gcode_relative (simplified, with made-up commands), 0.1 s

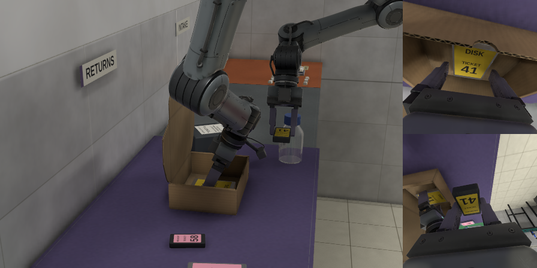R 125 -204 162, -12 41 -90, -96 -27 0, 46. L 277 -66 40, 41 11 -91, -27 96 0, 94. Base. Camera -318 1109 640, 44 -83 -33, -88 -47 0

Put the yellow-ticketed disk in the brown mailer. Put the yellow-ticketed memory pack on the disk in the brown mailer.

T1 G91 G1 X1.7 Y1.0 Z-1.1 A0.0 B0.0 C0.0 S36.0
T2 G91 G1 X-2.6 Y0.6 Z19.0 A0.0 B-0.1 C-0.5 S53.9
